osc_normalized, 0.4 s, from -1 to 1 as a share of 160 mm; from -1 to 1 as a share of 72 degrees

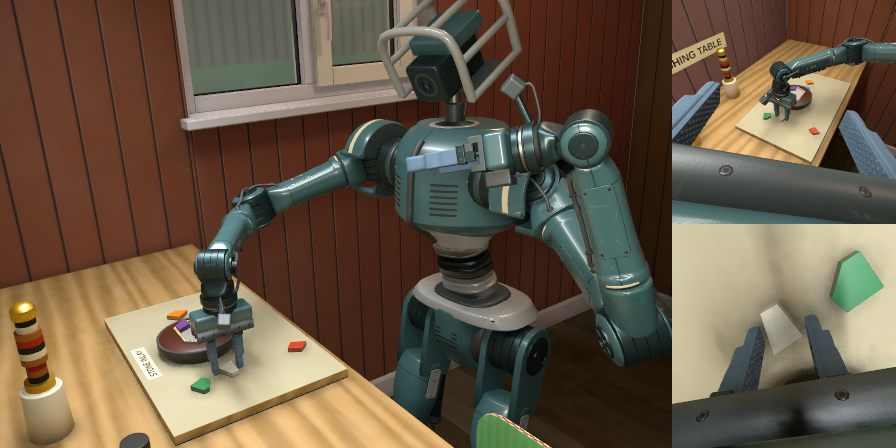R 532 -133 37, 0 -1 -100, 99 -14 0, 38. L 345 242 454, 41 -89 -22, -90 -36 -24, 110. Base. Camera 962 839 649, -56 -77 -31, -79 61 -6

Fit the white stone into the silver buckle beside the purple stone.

[0.000, -0.001, 0.008, 0.003, 0.002, 0.000, 0.54, 0.000, 0.000, 0.000, 0.000, 0.000, 0.000, -1.00, 0.000, 0.000, 0.000]
